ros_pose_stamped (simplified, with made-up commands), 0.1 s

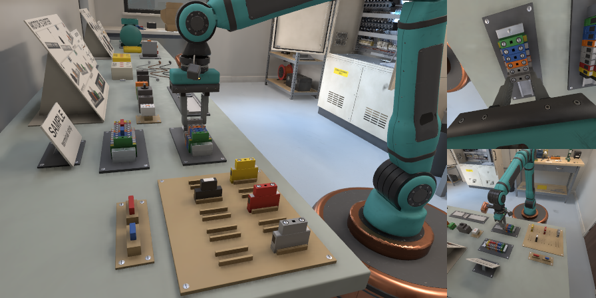R 708 -184 56, 0 0 -100, 99 -16 0, 37. Camera 973 490 312, -42 -80 -42, -90 44 5
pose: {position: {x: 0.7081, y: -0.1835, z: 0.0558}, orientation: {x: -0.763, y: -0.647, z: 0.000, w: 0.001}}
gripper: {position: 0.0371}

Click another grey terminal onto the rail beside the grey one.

pose: {position: {x: 0.7080, y: -0.1830, z: 0.0396}, orientation: {x: -0.763, y: -0.646, z: 0.000, w: 0.000}}
gripper: {position: 0.0000}
